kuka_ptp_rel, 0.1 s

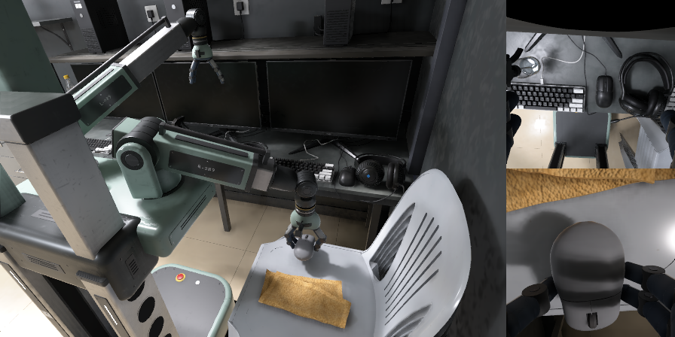R joints 73 70 28 0 -70 -162, 172 -573 714, 0 0 -100, 2 100 0, 53, tips 0 -36 145, 12 35 147, -12 33 146. L joints -20 111 248 0 -111 110, 634 -44 1112, 0 0 -100, 0 -100 0, 126, tips 0 75 145, 12 -74 147, -12 -74 147. Torso joints 603. Camera -469 -697 1433, 77 34 -54, 34 -93 -9

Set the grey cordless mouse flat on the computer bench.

R: PTP_REL {A1 -2.16, A2 2.13, A3 -4.2, A4 0.00, A5 -2.13, A6 2.17}
R: GRIP(38.4)
